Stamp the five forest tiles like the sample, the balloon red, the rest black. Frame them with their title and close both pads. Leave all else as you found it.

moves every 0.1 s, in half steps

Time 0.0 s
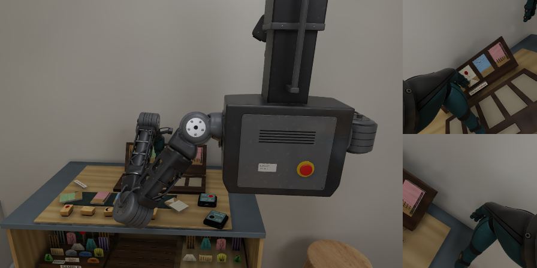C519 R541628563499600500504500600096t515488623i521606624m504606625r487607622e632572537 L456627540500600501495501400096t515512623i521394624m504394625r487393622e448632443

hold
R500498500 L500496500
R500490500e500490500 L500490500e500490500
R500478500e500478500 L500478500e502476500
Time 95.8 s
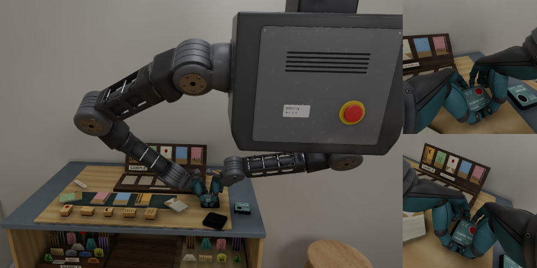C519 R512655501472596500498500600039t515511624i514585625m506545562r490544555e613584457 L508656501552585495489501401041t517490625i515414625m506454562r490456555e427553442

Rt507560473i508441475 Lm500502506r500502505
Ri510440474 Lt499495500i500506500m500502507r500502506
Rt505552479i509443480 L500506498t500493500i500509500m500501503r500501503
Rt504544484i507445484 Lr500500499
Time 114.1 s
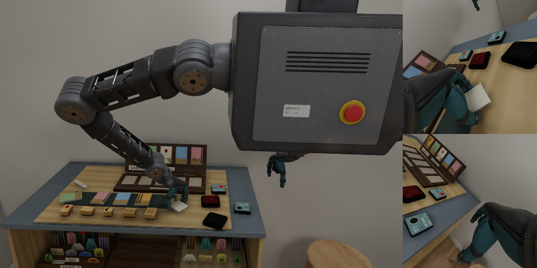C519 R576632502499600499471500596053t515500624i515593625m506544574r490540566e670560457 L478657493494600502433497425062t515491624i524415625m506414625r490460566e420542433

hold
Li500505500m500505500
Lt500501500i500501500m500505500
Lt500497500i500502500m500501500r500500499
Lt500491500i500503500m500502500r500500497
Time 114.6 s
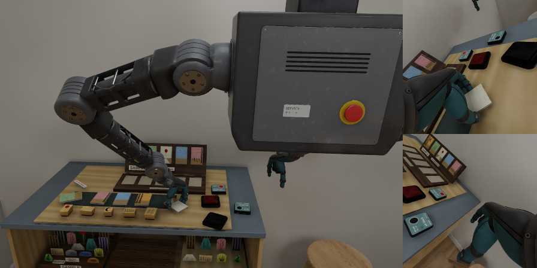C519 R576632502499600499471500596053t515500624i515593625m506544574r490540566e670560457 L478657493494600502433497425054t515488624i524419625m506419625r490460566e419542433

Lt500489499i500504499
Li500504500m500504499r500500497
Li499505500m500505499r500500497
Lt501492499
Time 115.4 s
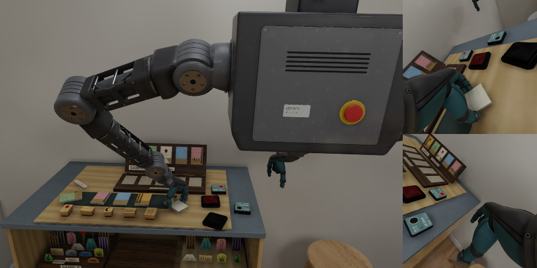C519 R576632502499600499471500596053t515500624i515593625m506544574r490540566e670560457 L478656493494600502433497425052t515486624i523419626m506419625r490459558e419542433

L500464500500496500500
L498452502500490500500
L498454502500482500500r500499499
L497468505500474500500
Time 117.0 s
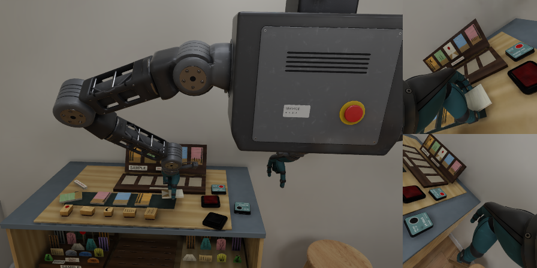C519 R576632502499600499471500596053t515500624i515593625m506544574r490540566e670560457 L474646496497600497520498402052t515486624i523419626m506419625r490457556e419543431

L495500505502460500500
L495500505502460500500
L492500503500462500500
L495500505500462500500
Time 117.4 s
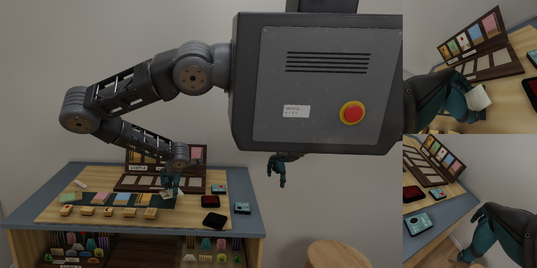C519 R576632502499600499471500596053t515500624i515593625m506544574r490540566e670560457 L473646497498600498547499412052t515486624i523419626m506419625r490457556e421548432

L495500505500460500500
L495500505502460502500
L493500505502460502500
L495500505502462500500
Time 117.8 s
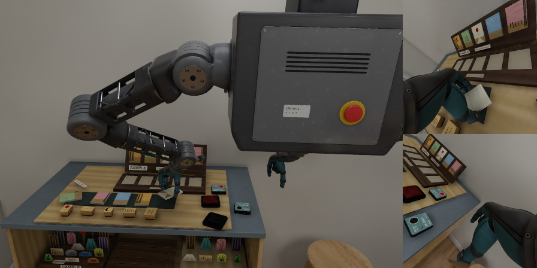C519 R576632502499600499471500596053t515500624i515593625m506544574r490540566e670560457 L472646498499600498570500429052t515486624i523419626m506419625r490457556e424553433

L495498505500462500500t499491499i500505499
L495500505500460500500
L495500505502460500500e516520516
L495500505502462502500
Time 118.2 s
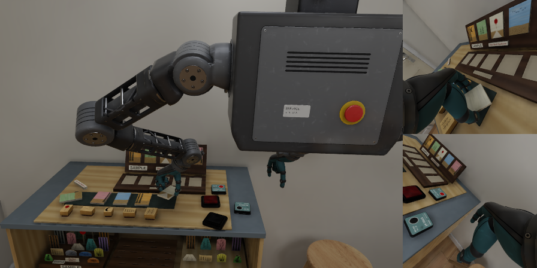C519 R576632502499600499471500596053t515500624i515593625m506544574r490540566e670560457 L471646499500600499587500451052t514486624i524420625m506419625r490457556e428558436

L493498505500462502500
L495500505500460500500
L495502505502460500500t502491499
L495502505502462502500
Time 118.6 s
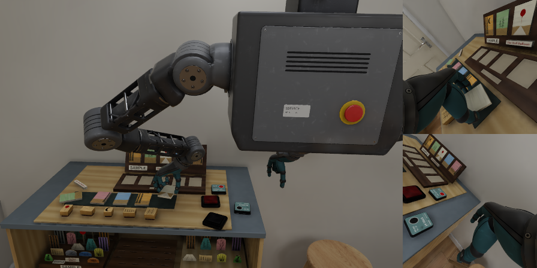C519 R576632502499600499471500596053t515500624i515593625m506544574r490540566e670560457 L470646501500600500597500477052t515486624i524420625m506419625r490457556e431563438

L494508503500468502500
L494514503500474502500
L498528500500482500500
L500542502500490500500
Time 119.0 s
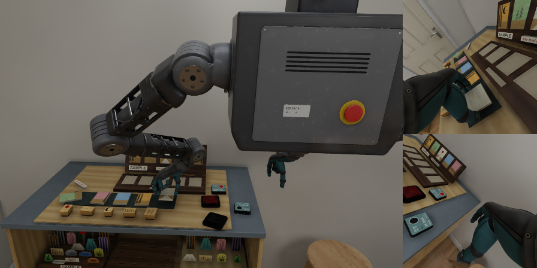C519 R576632502499600499471500596053t515500624i515593625m506544574r490540566e670560457 L469650501499600500600501494052t515486624i524420625m506419625r490457556e435567439

L498544500
L500534500
L500520500
hold
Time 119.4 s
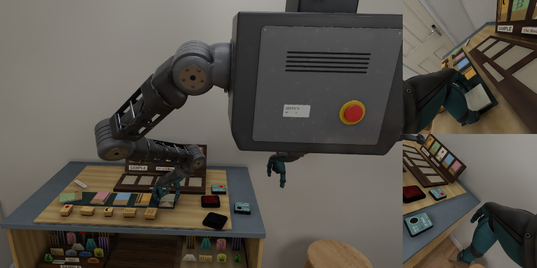C519 R576632502499600499471500596053t515500624i515593625m506544574r490540566e670560457 L469656501499600500600501495052t515486624i524420625m506419625r490457556e438571439

hold
hold
Lt500493499i500503500m500503499
Lt500498500i500501500m500501500
Lt500501500i500499500m500499500
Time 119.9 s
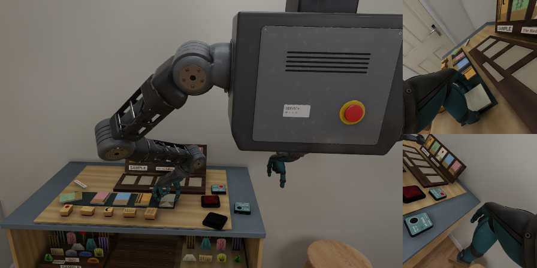C519 R576632502499600499471500596053t515500624i515593625m506544574r490540566e670560457 L469656501499600500600501495053t515487624i524419625m506419625r490457556e438571439

Lt500503500i500497500m500497500
Lt500505500i500495500m500495500
Lt500505500i500495500m500495500r500502504
Li500497500m500497500r500501505
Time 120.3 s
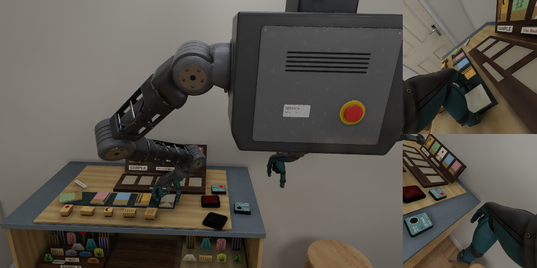C519 R576632502499600499471500596053t515500624i515593625m506544574r490540566e670560457 L469656501499600500600501495063t515492624i524414625m506414625r490459558e438571439

Lr500500506
Lr500501506
hold
L498496500r500501503
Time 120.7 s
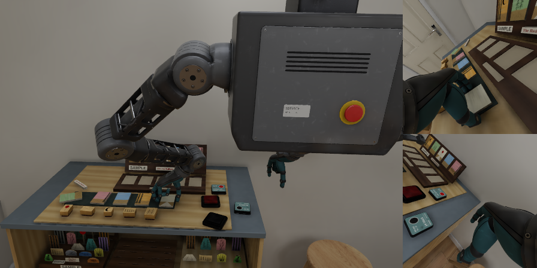C519 R576632502499600499471500596053t515500624i515593625m506544574r490540566e670560457 L469656501499600500600501495065t515493624i524414625m506413625r490460565e438571439

L500484500
L500472500
L497458496500506500500e478474499
L495450493500514500500
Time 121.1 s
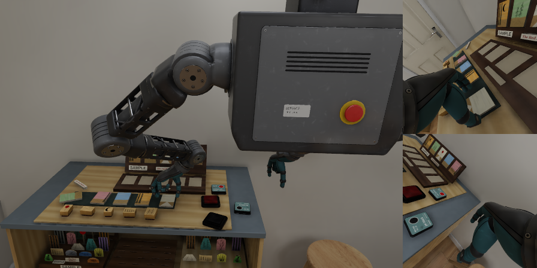C519 R576632502499600499471500596053t515500624i515593625m506544574r490540566e670560457 L469649501499600500600501492065t515493624i524414625m506413625r490460566e436568439

L490460487500524500500
L490480483500532500500
L489494477500536500500
L487498478500540500500
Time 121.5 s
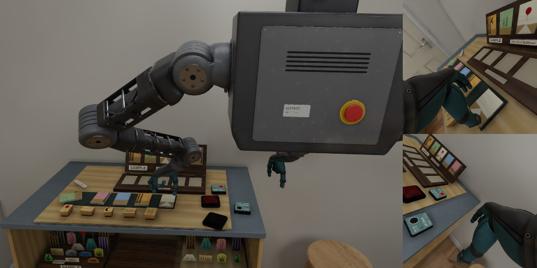C519 R576632502499600499471500596053t515500624i515593625m506544574r490540566e670560457 L466645497499600500595501470065t515493624i524414625m506413625r490460566e429560436

L487500478500540498500
L487502480498540498500
L487502478498540500500
L487502478500540500500
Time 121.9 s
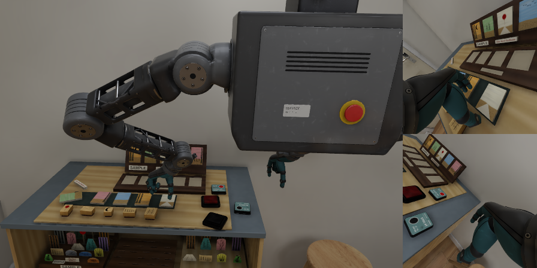C519 R576632502499600499471500596053t515500624i515593625m506544574r490540566e670560457 L463646493499600500582501443065t515493624i524414625m506413625r490460566e423552431

L487500478500540500500
L485502478500540500500
L485500480500540500500
L485502478500540498500
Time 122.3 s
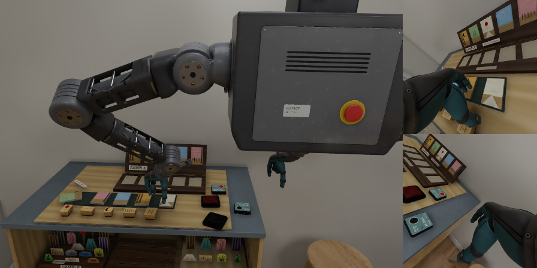C519 R576632502499600499471500596053t515500624i515593625m506544574r490540566e670560457 L460646488499600500563501422065t515493624i524414625m506413625r490460566e419542427

L487500478500540498500
L487502478500540500500
L487502480500540500500
L487502480500540500500
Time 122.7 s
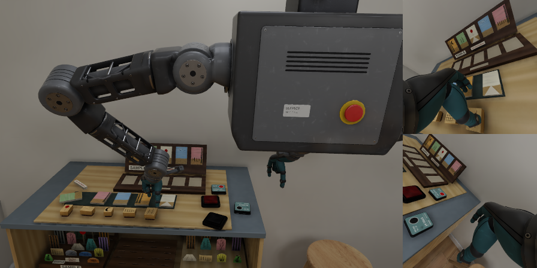C519 R576632502499600499471500596053t515500624i515593625m506544574r490540566e670560457 L458646484499600500538501407065t515493624i524414625m506413625r490460566e416533424

L485500478500540500500
L485500478500540498500
L487500480500538498500
L487502482500538500500
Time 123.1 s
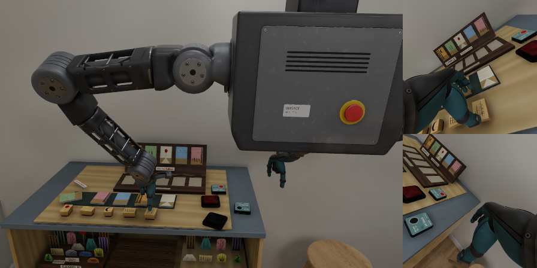C519 R576632502499600499471500596053t515500624i515593625m506544574r490540566e670560457 L455646479500600501510501401065t515493624i524414625m506413625r490460566e415525423

L490502483498532500500
L490500483498526500500
L494500489500518500500
L495500493500512500500
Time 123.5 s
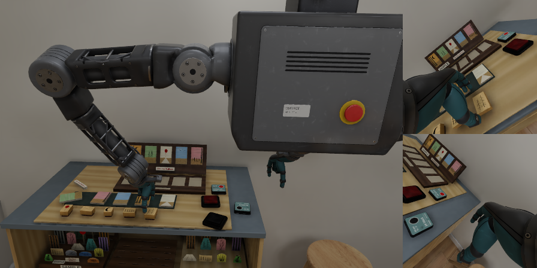C519 R576632502499600499471500596053t515500624i515593625m506544574r490540566e670560457 L453646476499600500493500400065t515493624i524414625m506413625r490460566e414521422

hold
L498500500500502500500
hold
hold
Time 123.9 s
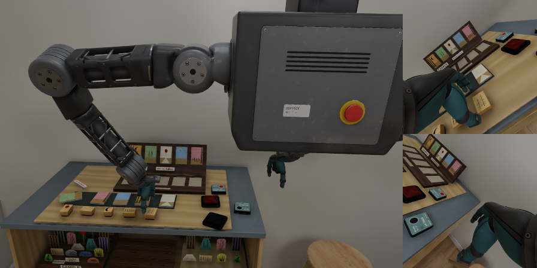C519 R576632502499600499471500596053t515500624i515593625m506544574r490540566e670560457 L453647476499600500491500400065t515493624i524414625m506413625r490460566e414521422

L512508500502500498500t500498500i500501500
L520518499t500492500i500504500m500504500
L518530499t500498500i500501500m500501500
L510536501i500501500m500502500
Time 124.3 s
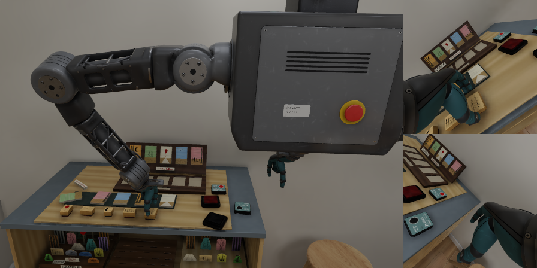C519 R576632502499600499471500596053t515500624i515593625m506544574r490540566e670560457 L456651476500600501491501400059t515489624i524416625m506415625r490460566e414525422

L504534499
L502526500
L498514500
hold
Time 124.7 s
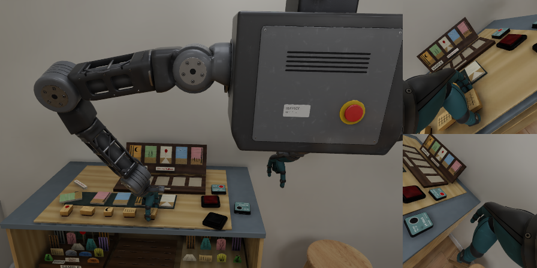C519 R576632502499600499471500596053t515500624i515593625m506544574r490540566e670560457 L456655476500600501491501400060t515491624i524416625m506416625r490460566e415531423

hold
L500500500
Lt500495500i500505500m500505500
hold
Lt500495500i500505500m500505500
Lt500496500i500505500m500505500
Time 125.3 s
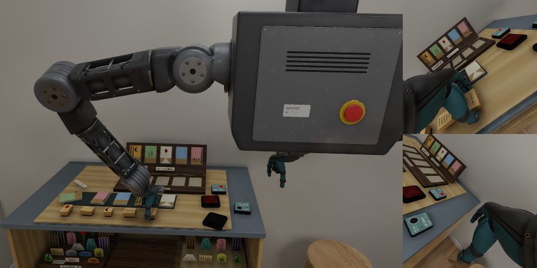C519 R576632502499600499471500596053t515500624i515593625m506544574r490540566e670560457 L456655476500600501491501400051t515486624i524420625m506421625r490460566e415531423

Lt500496500i500505500m500505500
Lt500496500i500505500m500505500
Lt500496500i500505500m500505500
Lt500499500i499500500m500501500
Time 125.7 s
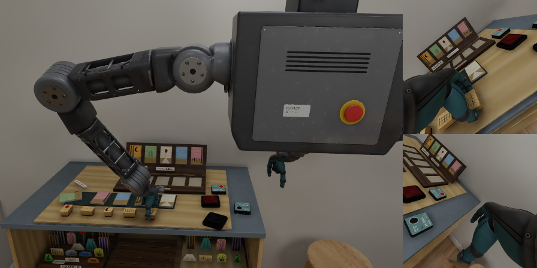C519 R576632502499600499471500596053t515500624i515593625m506544574r490540566e670560457 L456655476500600501491501400044t515484624i524425625m506425626r490460566e415531423

Lt501485498i499505499m500506498r500500499
Lt502471493i499512497m500512495r500500497
Lt503463489i499517496m500517494
Lr500500497
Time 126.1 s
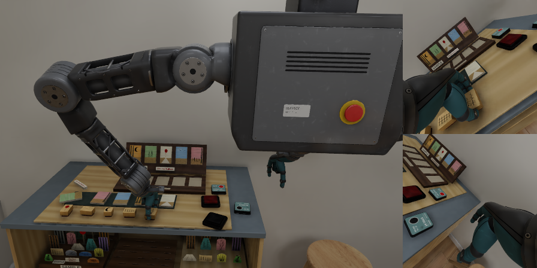C519 R576632502499600499471500596053t515500624i515593625m506544574r490540566e670560457 L456655476500600501491501400040t515481624i524426625m507426625r490460563e415531423

L500498500t503463488i498519496m499519494r500500497
L500488500
L502472500r500499497
L516456500500502500500
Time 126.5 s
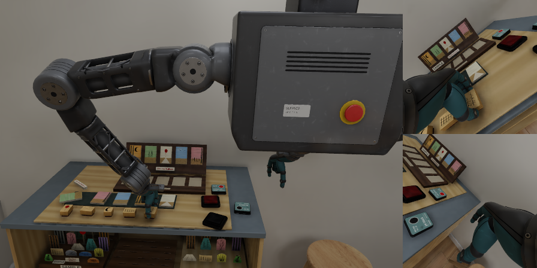C519 R576632502499600499471500596053t515500624i515593625m506544574r490540566e670560457 L456653476500600501491501400040t515481624i524427625m506426625r490459560e415528423

L536446499500506498500r500499497
L568458494500510498500
L592476493500514500500
L610494490500518500500r500499498
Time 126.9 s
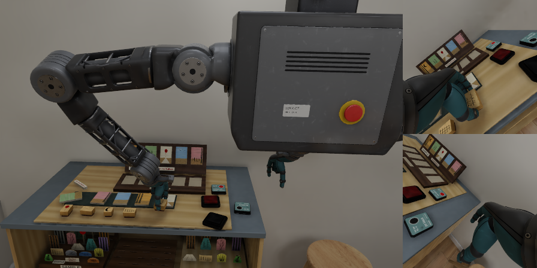C519 R575632502499600499471500596053t515500624i515593625m506544574r490540566e670560457 L466645475501600501486501401040t515481624i524427625m506426625r490458557e415526423

L610500492500518500500
L610504492500518500500
L610504492500518500500e518572516
L608502491500516500500
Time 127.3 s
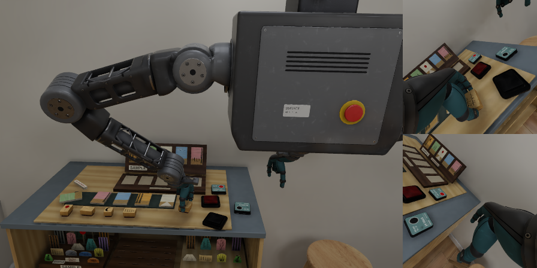C519 R576632502499600499471500596053t515500624i515593625m506544574r490540566e670560457 L491645473500600501472501404040t515481624i524427625m506426625r490457556e417540424

L602500493500516500500
L590502491498514500500
L574502493500512500500
L548502495500508500500
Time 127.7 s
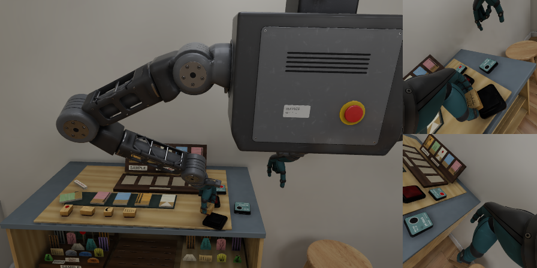C519 R576632502499600499471500596053t515500624i515593625m506544574r490540566e670560457 L510645471500600500462500407040t515481624i524427625m506426625r490457556e423553427

L528502498500504500500
L512500500500502500500
hold
hold
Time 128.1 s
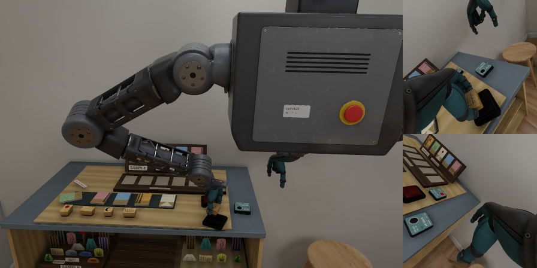C519 R576632502499600499471500596053t515500624i515593625m506544574r490540566e670560457 L514645471500600501460500408040t515481624i524427625m506426625r490457556e425556428

hold
L505508495500498498500t505463487r500499500
L509516491500496498500
L509522491500496498500
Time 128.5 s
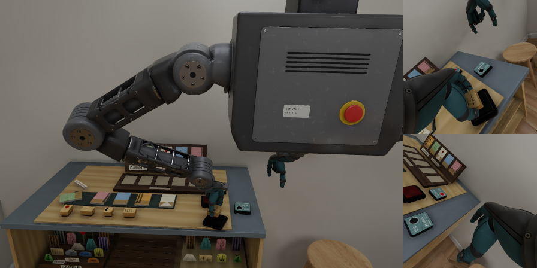C519 R576632502499600499471500596053t515500624i515593625m506544574r490540566e670560457 L515647470501600500462501408040t516481624i524426626m506426625r490457556e425558427

L503524495
L502524500
L500520500
L500510500
